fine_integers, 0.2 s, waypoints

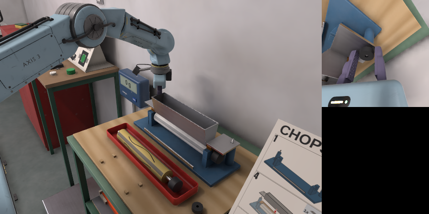R 732 186 116, 0 0 -100, 62 78 0, 35. Base. Camera 213 -495 533, 53 69 -49, 79 -61 1
73215,18641,11600,10374,29626,10,3488,0,0,0

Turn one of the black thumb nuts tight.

72452,18951,11600,2763,31271,19,3487,1,-3,0
